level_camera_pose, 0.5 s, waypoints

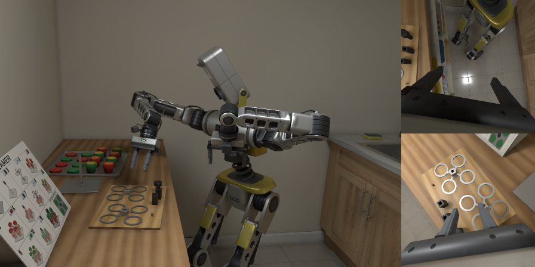R -228 476 1307, -19 86 -46, -94 -2 35, 45. L 113 399 1189, 6 91 41, 99 1 -16, 110. Base. Camera 607, 1 24 97, 100 -4 0
R443619577481586454406498535045 L528600547506591541599501484110 B500500500

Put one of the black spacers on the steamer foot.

R463629571499589454400501504045 L530600546506591542599500486110
